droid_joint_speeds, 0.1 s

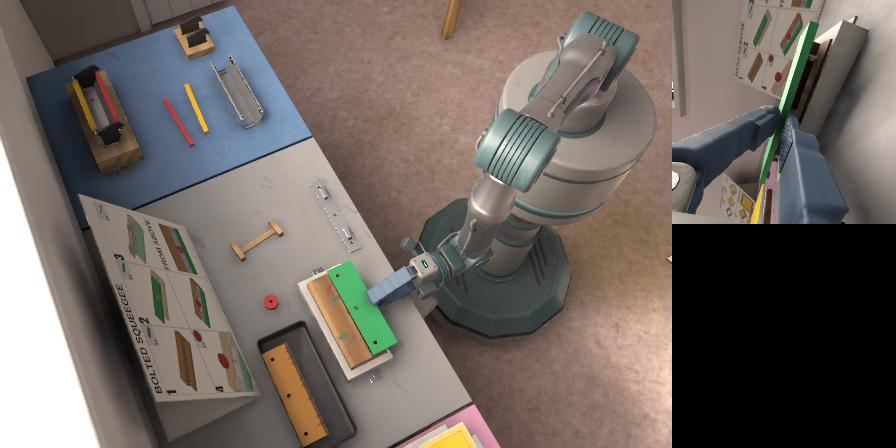R joints -47 68 119 26 -95 -87, 528 374 901, 93 36 -2, -2 0 -100, 7. Torso joints 244. Base. Camera 665 822 2111, -7 -46 -88, -99 12 1

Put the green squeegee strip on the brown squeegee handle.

[0.01, 0.12, -0.10, -0.01, -0.03, 0.01, 1.00, 0.000, 0.000, 0.000, 0.00]
